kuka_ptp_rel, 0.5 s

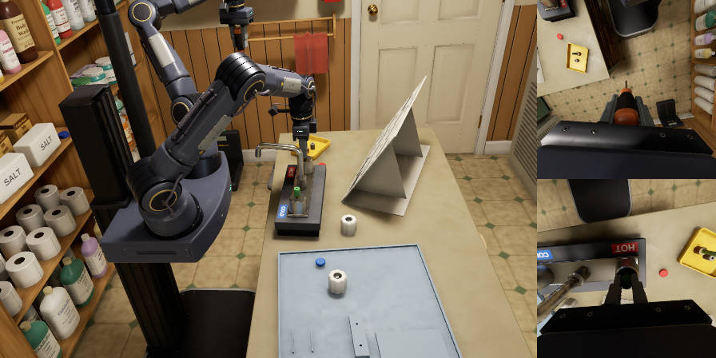R joints -35 58 18 79 -32 64 69, 412 147 131, 0 0 -100, 6 100 0, 17. L joints -23 -28 -38 89 -37 105 45, 189 490 381, 0 -1 -100, -94 34 -1, 29. Torso joints 574. Base. Camera 489 -1052 867, -14 81 -57, 99 10 -10

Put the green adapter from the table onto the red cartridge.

R: PTP_REL {A1 0.05, A2 0.00, A3 -0.16, A4 0.19, A5 -0.05, A6 -0.33, A7 -0.05}
R: GRIP(0.3)
L: PTP_REL {A1 -0.04, A2 0.07, A3 -0.06, A4 -0.10, A5 0.02, A6 0.02, A7 -0.04}
L: GRIP(0.1)
